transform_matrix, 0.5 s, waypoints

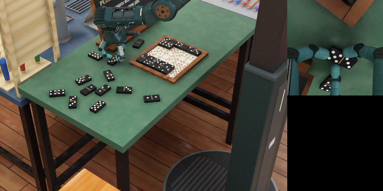R 521 87 10, 0 0 -100, -9 100 0, 30, tips 0 -21 137, 22 12 139, -21 12 139. Base. Camera -582 1295 1168, 48 -60 -64, -79 -62 0
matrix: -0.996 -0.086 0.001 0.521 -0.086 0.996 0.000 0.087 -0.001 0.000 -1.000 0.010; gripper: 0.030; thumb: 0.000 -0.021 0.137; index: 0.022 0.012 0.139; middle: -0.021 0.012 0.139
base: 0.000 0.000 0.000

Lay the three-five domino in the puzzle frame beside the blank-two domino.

matrix: -0.999 -0.051 0.014 0.519 -0.051 0.999 0.008 0.086 -0.015 0.008 -1.000 0.033; gripper: 0.017; thumb: 0.000 -0.024 0.136; index: 0.018 0.010 0.135; middle: -0.017 0.010 0.135
